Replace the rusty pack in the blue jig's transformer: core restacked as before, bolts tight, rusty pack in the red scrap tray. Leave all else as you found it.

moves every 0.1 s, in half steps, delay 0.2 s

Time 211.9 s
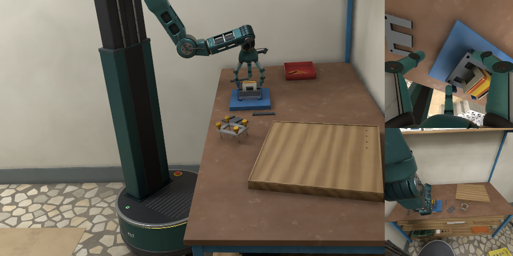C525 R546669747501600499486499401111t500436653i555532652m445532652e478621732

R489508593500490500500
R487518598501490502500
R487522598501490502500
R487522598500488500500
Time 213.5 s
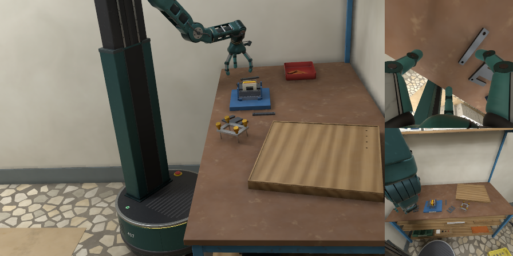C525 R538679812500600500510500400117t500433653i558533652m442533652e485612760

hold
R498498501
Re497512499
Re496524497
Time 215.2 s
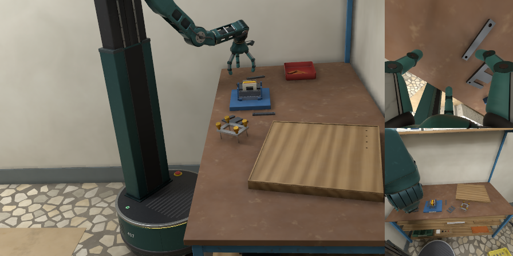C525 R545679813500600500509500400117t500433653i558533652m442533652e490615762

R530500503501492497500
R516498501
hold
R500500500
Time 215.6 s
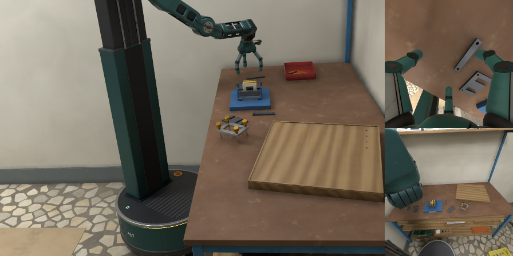C525 R552679814500600500512500401117t500433653i558533652m442533652e498606764

hold
hold
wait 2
R500498500e499514498
Re496528497
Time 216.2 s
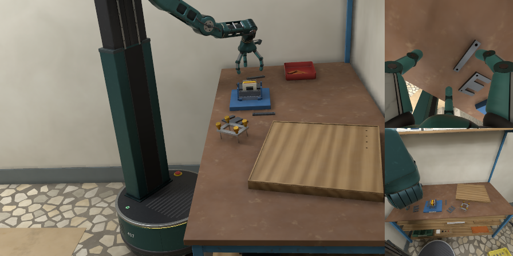C525 R552679814501600500512500401117t500433653i558533652m442533652e498606764

Re496536496
Re496534497
R500500500e499530498
Re500520500
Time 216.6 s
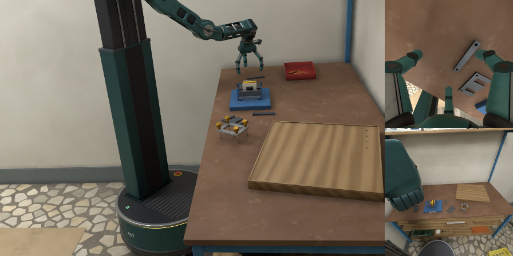C525 R552679814501600500512500401117t500433653i558533652m442533652e497613764

hold
hold
R516498501504504496500
R530496503507508492500
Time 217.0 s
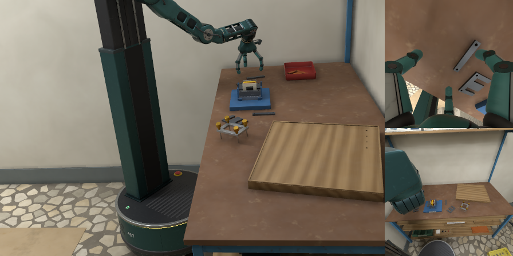C525 R552679814501600500512500401117t500433653i558533652m442533652e497616764

R533498504502502499500
R525504505496494506500
R515504504495494507500
hold
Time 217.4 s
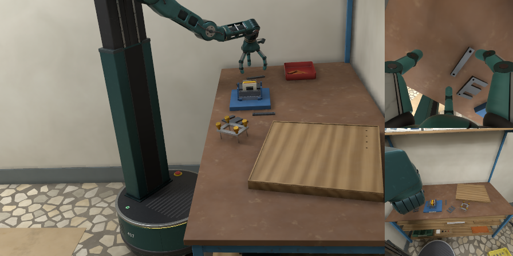C525 R558679815501600501511501401117t500433653i558533652m442533652e503608766

hold
R499500498
hold
hold
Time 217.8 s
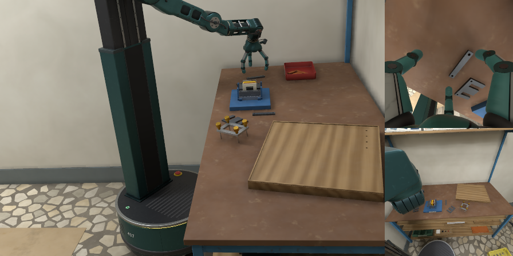C525 R559679815500600500512500401117t500433653i558533652m442533652e505604767

hold
hold
hold
R500498500e497512499
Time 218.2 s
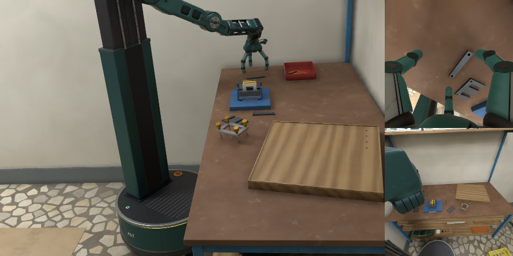C525 R559680815500600500512500401117t500433653i558533652m442533652e505603767

Re494528496
Re491540496
R500498500e491544496
Re494544496
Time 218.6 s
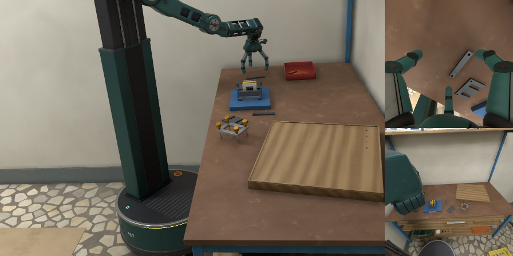C525 R559679815500600500512500401117t500433653i558533652m442533652e504609766

Re495542498
R500500500e497536499
Re500528500
R500502500
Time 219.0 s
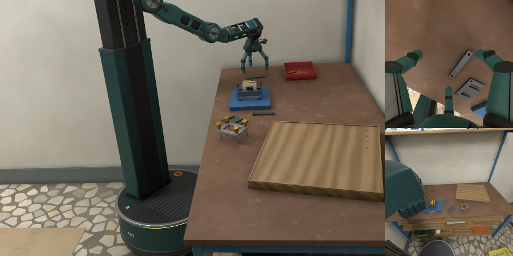C525 R559679815500600500512500401117t500433653i558533652m442533652e503618766

hold
hold
hold
hold
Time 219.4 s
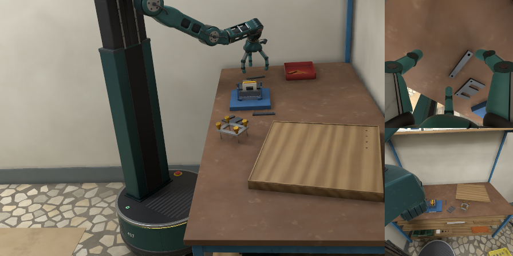C525 R559680815500600500512500401117t500433653i558533652m442533652e503619766

R500516500
R502532499
R502536499
R502528499
R500518500
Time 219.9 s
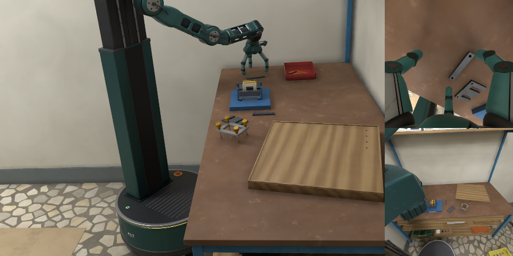C525 R559684815500600500512500401117t500433653i558533652m442533652e504618766

hold
hold
hold
Rt500506500i497498500m503498500
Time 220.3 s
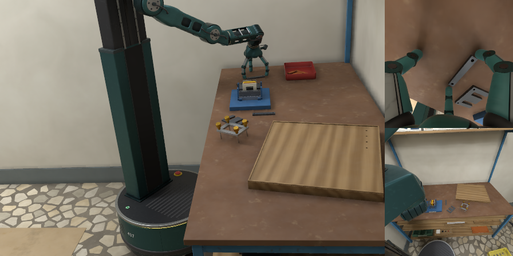C525 R559687815500600500512500401117t500433653i558533652m442533652e504617766

R500502500t500512500i492496500m508495500
Rt500514500i489494500m511494500
Rt500508500i489494500m511494500
Ri501500500m500500501
Rt500501500
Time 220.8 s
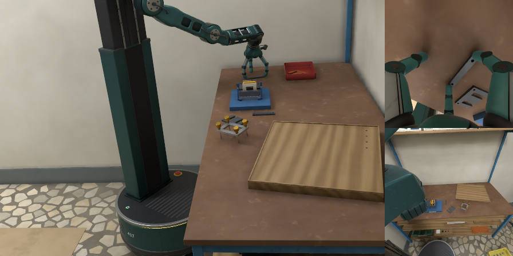C525 R559687815500600500512500401098t500447653i551530652m449530652e505617766

Rt500504500
Rt500506500m499501500
Rt500510500
Rt500501500i496498501m502499500
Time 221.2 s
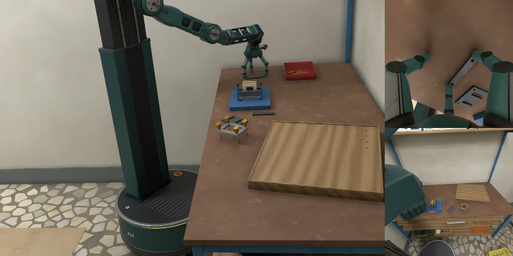C525 R559687815500600500512500401098t500450653i553531652m447531653e505617766

Rt500502499i491495500m508495500
hold
Rt500504499i490494500m510494500
Rt500505500i490494500m510494500
Rt500506500i489494500m511494500
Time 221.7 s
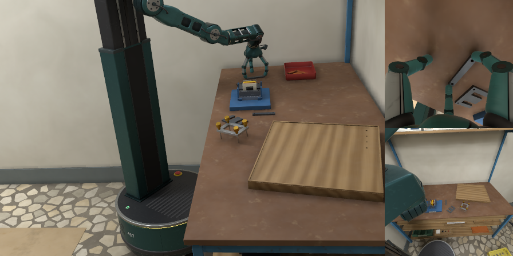C525 R559687815500600500512500401090t500455652i550529652m449529652e505617766

Rt500505499i488493499m512493499
Rt500504499i487492499m513492499
R500506500502500499500t500504499i485492499m515491499
Ri484491499m516491499
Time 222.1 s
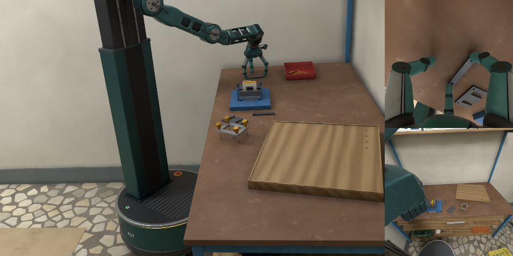C525 R559687815500600500512500401084t500461651i548528652m450529652e505617766

Rt500503499i483490498m517490498
Rt500503499i482489498m519489498
R498504501t500504500i480489498m520489498
R498500501t500503500
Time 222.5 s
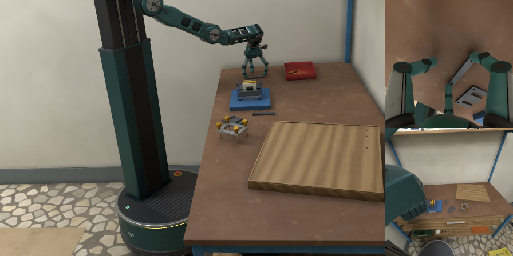C525 R560687815500600500512500401082t500465650i548528652m450529652e504617766

R500496500
R500486500
R500476500
R500472500
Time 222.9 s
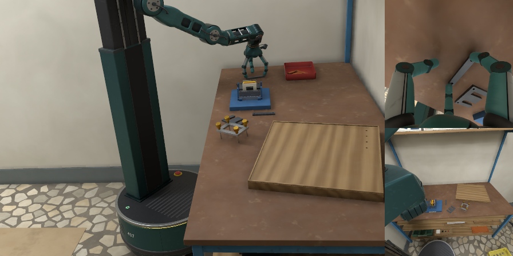C525 R559686815500600500512500401079t500468650i548528653m451529652e504619766

R500476500i480489497
R500486500
hold
hold
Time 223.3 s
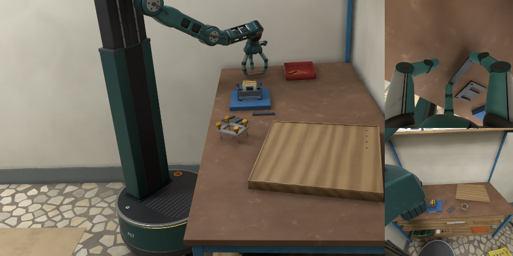C525 R560681815500600501512501401079t500468650i548528653m451529652e503619766

hold
hold
hold
hold
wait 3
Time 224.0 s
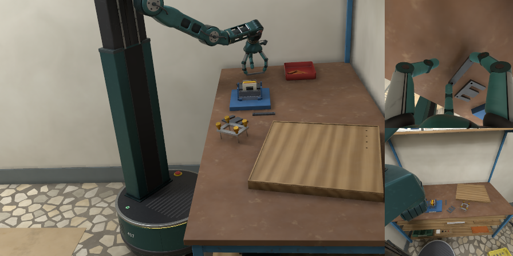C525 R559681815500600501512500401079t500468650i548528653m451528653e503619766

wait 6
R496492479500504500500
R492486457500508500500
R486480431498512501500
R483474412498516501500
R480472403500518500500
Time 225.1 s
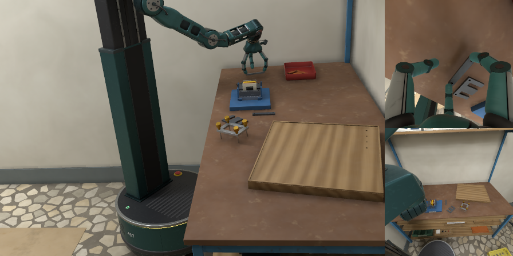C525 R558679809500600501508501400079t500468650i548528653m451528653e499627760

R479472401500518500500
R481472400498518501500
R481472400498518501500
R481472400499516503500
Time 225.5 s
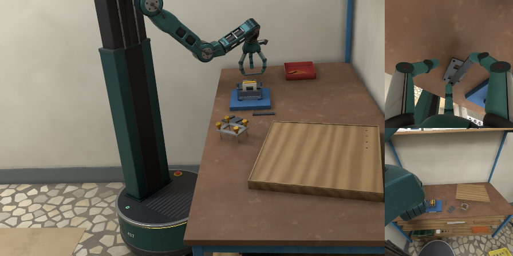C525 R554673788501600501495501400078t500468650i548528653m451528653e493637749

R481472400499514503500
R481472400498512501500
R483472403498510501500
R486478413499508503500
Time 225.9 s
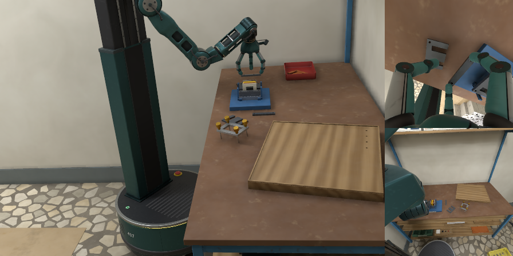C525 R550667767501600501483501401078t500468650i548528653m451528653e489641739

R488486428
R492506457498496501500
R496524484498488501500
R499532498498484501500
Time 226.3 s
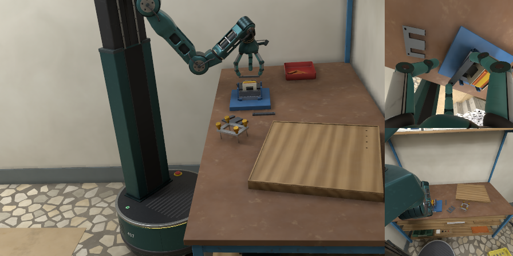C525 R547663750501600501479501402079t500468650i548528653m451528653e487643732

R502526499498486501500
R500516496500492500500
R499504489
R499500489
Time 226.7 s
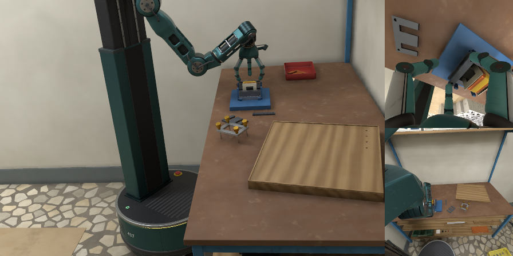C525 R547669749500600500489500401079t500468650i548528653m451528653e486643732

R498500492
hold
hold
R496500502
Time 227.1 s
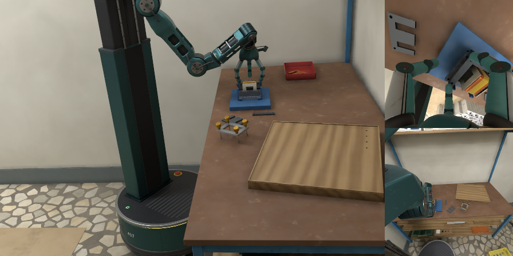C525 R546670747500600501489501401079t500468650i548528653m451528653e486643731

R494500501
hold
R497500499
R499500498498504501500
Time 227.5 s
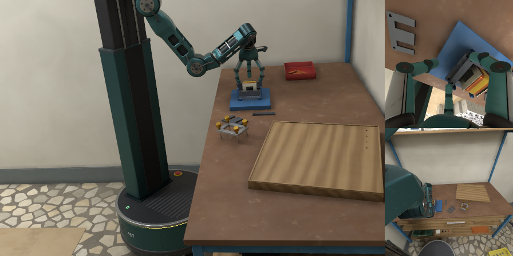C525 R546670747500600500489501401079t500468650i548528653m451528653e486644731

R500500496498508501500
R501500497500506500500
hold
R500500500
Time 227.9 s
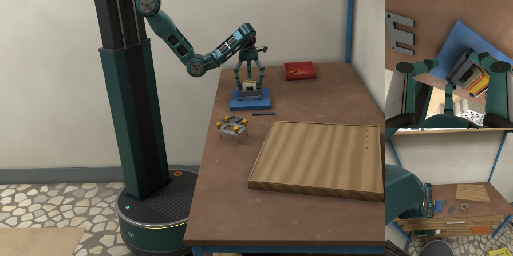C525 R546670747500600500486500401079t500468650i548528653m451528653e485644731

hold
hold
hold
hold
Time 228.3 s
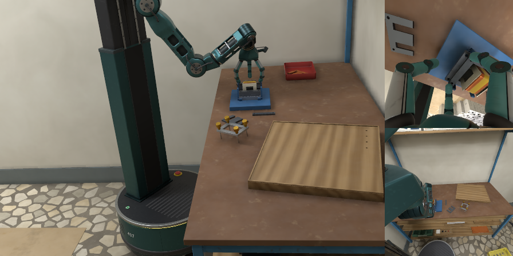C525 R546670747500600500486500401079t500468650i548528653m451528653e485644731

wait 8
Rt500485503i507504500m495503500
Rt500487502i509505499m493504499
Rt500487502m491505499
Rt500487500i505503499m495503499
R502500499t500487500i500500501m501500500
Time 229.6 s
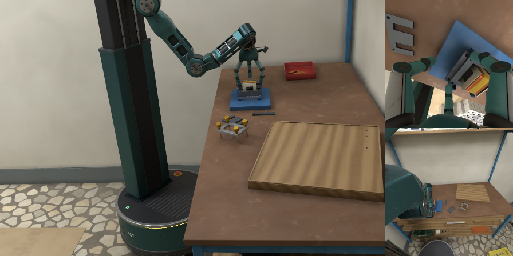C525 R546670747500600500486500401094t500457652i553531653m447531653e485644731

R502500499t500487500i498499501m504498501
Rt500492500i496498501m506496501
Ri495497501m503498501
Rt500498500i498499500m501500500
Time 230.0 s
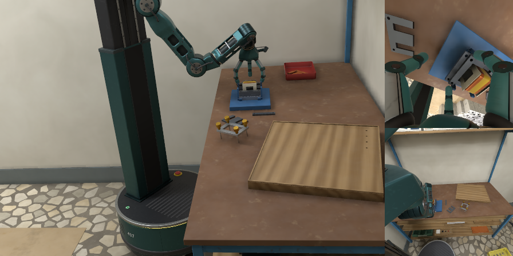C525 R546670747500600500486500401105t500441653i554531653m446531653e486644731

Ri501500500m498501500
Ri502501499
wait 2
R500502500
Re494492501
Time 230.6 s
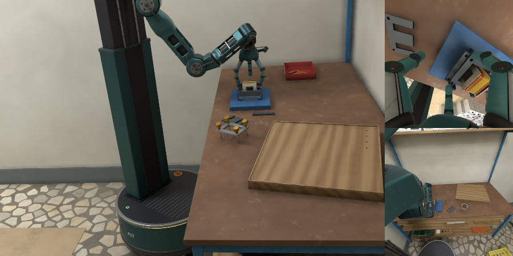C525 R546670747500600500486500401106t500438653i553531653m447531653e486644731

Re489482501
Re487476500
R498500501e489478501
R500498500e491482500
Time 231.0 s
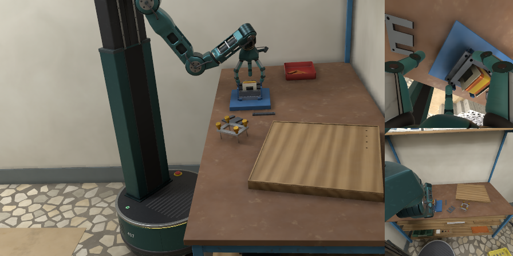C525 R546670747500600500486500401106t500438653i553531653m447531653e484641731

hold
hold
hold
hold
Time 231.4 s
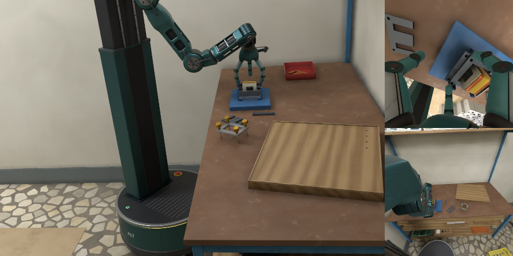C525 R546670747500600500486500401106t500438653i553531653m447531653e483638731

R498490505492500502500t500502500i499500500
R500484513481500503500t500508500i494497500m505497500
R504492521470500504500t500513500i490494500m509495500
R504504525462500505500t500510500i490494500m509495500
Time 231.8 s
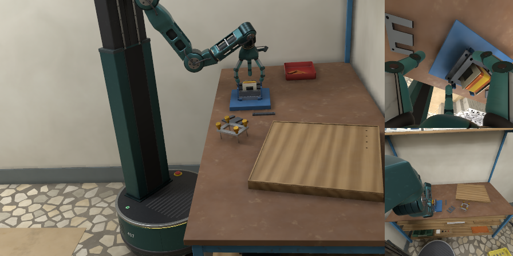C525 R546668748499600494486494401103t500441653i552530653m448530653e484638733

R502512526462500505500t500506500i490494500m510494500
R503514523466500504500t500503500i490494500m510494500
R502516517474500502500t500508500i490494500m510494500
R501518511481500503500t500512500i490494500m511494500
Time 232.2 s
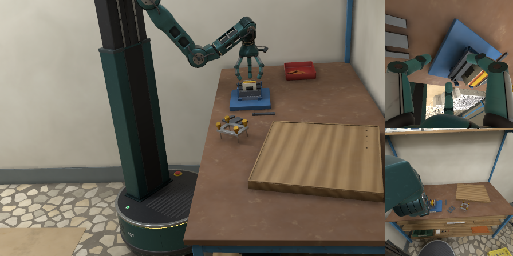C525 R547670752495595468486467406077t500451653i539523653m459523653e487635742

R500520504t500512500i490494500m511494500
R501520502497500499500t500512500i495497500m505497500
R499518498t500506500i496498500m505497500
R499514494t500502499m503498499
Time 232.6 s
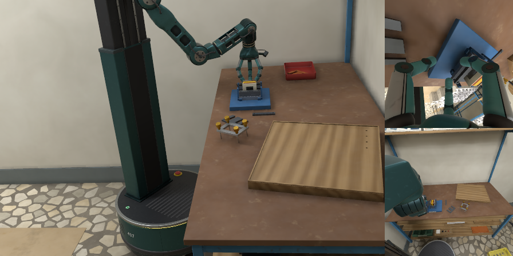C525 R547674753494591460487459410051t500465653i528516653m471517653e487635744

R497510490t500504498i492496498m509495497
R497506486t500502500i499499500m501499500
R497502486
R496502484m497502501
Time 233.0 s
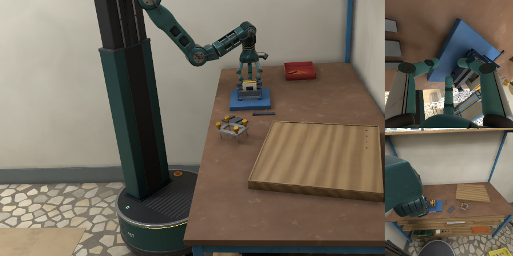C525 R547677751494591460487459410039t500470652i524514652m477513651e486636743

R497500481
R498500479
R497500477
R497500477
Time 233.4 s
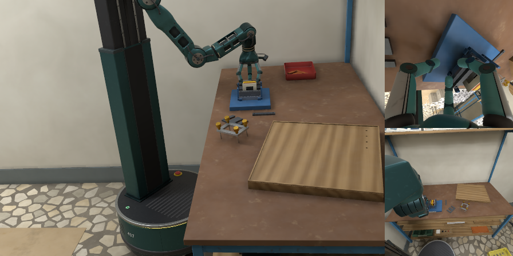C525 R546677748494591460487459410043t500470653i526515652m474515652e485636742

R497500481
R498500487
Ri501501500
hold
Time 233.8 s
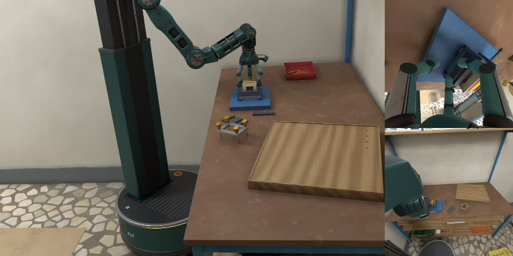C525 R546677744494591460487459410043t500470653i526515652m474515652e484637740

R499500498
hold
Rm499501500
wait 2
R501482511509500500500t500497500i504502501m496502501
R504462521517502498500t500492500i510506501m490506501
